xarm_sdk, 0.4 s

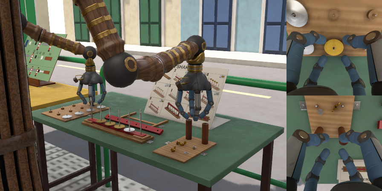R 537 -421 113, 0 0 -100, 71 70 0, 39, tips 0 -30 179, 29 0 179, 0 29 179, -29 0 179. L 620 341 28, 0 0 -100, -70 71 0, 59, tips 0 40 179, 40 0 178, 0 -39 179, -40 0 179. Base. Camera -557 -1135 520, 72 65 -24, 67 -74 -2
right.set_servo_cartesian([537.1, -421.1, 113.2, -179.9, 0.0, 134.5])
right.set_gripper_position(172)
right.move_thumb(0.0, -29.7, 178.8)
right.move_index(29.3, 0.0, 178.6)
right.move_middle(0.0, 29.4, 178.6)
right.move_ring(-29.3, 0.0, 178.6)
left.set_servo_cartesian([620.1, 340.6, 27.9, -179.9, -0.3, -135.3])
left.set_gripper_position(259)
left.move_thumb(0.0, 39.6, 178.6)
left.move_index(39.5, 0.3, 178.5)
left.move_middle(-0.2, -39.4, 178.6)
left.move_ring(-39.7, 0.1, 179.0)
base.move(0.0, 0.0, 0.0)

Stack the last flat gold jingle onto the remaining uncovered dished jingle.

right.set_servo_cartesian([536.9, -421.5, 113.2, -180.0, 0.0, 134.5])
right.set_gripper_position(173)
right.move_thumb(0.0, -29.5, 178.7)
right.move_index(29.6, 0.0, 178.5)
right.move_middle(0.0, 29.7, 178.5)
right.move_ring(-29.6, 0.0, 178.5)
left.set_servo_cartesian([619.8, 339.6, 17.0, -179.9, 0.1, -135.3])
left.move_thumb(0.0, 39.7, 178.6)
left.move_index(39.0, 0.3, 178.4)
left.move_middle(-0.2, -38.6, 178.5)
left.move_ring(-39.7, 0.1, 178.5)
base.move(0.0, -0.1, 0.0)
